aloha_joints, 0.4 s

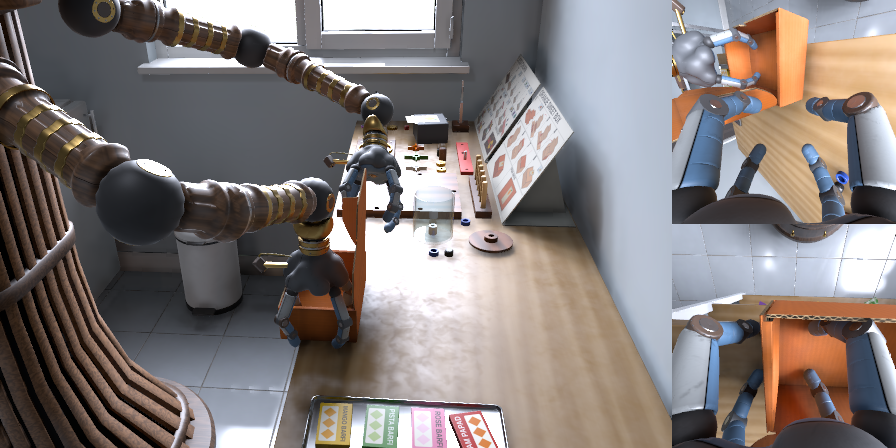R joints 35 74 -114 99 69 -71 24, 618 -108 22, 0 -2 -100, 69 73 -1, 98, tips 0 -59 179, 59 0 179, 1 59 179, -59 0 179. L joints 55 71 -103 84 117 -56 -31, 706 173 127, -1 -71 -71, -71 51 -50, 90, tips 0 55 179, 55 0 179, 0 -55 179, -55 0 179. Torso joints 381. Base. Camera 798 -1160 799, -11 88 -45, 99 11 -3
[0.957, 1.244, -1.806, 1.472, 2.048, -0.984, -0.539, 0.46, 0.000, 0.055, 0.179, 0.055, 0.000, 0.179, 0.000, -0.055, 0.179, -0.055, 0.000, 0.179, 0.609, 1.293, -1.982, 1.723, 1.201, -1.241, 0.425, 0.50, 0.000, -0.059, 0.179, 0.059, 0.000, 0.179, 0.001, 0.059, 0.179, -0.059, 0.000, 0.179, 0.381, 0.000, 0.000, 0.000]

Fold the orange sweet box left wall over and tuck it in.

[1.060, 1.344, -1.909, 1.690, 1.920, -0.913, -0.383, 0.48, 0.000, 0.057, 0.179, 0.057, 0.000, 0.179, 0.000, -0.057, 0.179, -0.057, 0.000, 0.179, 0.632, 1.369, -1.926, 1.809, 1.262, -1.321, 0.472, 0.52, 0.000, -0.058, 0.179, 0.058, 0.000, 0.179, -0.001, 0.063, 0.179, -0.058, -0.001, 0.179, 0.381, 0.000, 0.000, 0.000]
